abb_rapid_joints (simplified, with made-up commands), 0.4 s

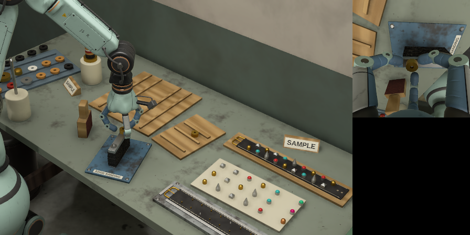R joints 45 6 121 11 46 136, 260 -263 78, 0 0 -100, -99 14 0, 35, tips 0 -26 132, 24 8 131, -18 19 132. Torso joints 147. Base. Camera -756 -1235 1133, 65 49 -58, 62 -78 2
MoveAbsJ [44.9,5.6,121.1,11.3,46.0,135.7], v10, fine, tool0;
g_MoveTo 35.3;
Set_thumb [0.0,-25.8,132.2];
Set_index [23.6,8.4,131.0];
Set_middle [-18.2,18.7,131.6];
Set_torso [146.6];
Set_base [0.0,0.0,0.0];

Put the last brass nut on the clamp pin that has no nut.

MoveAbsJ [45.1,4.7,118.5,10.7,49.4,135.1], v50, fine, tool0;
g_MoveTo 36.0;
Set_thumb [0.0,-26.7,132.1];
Set_index [23.3,12.8,131.8];
Set_middle [-22.1,13.7,132.3];
Set_base [-0.1,0.0,0.0];
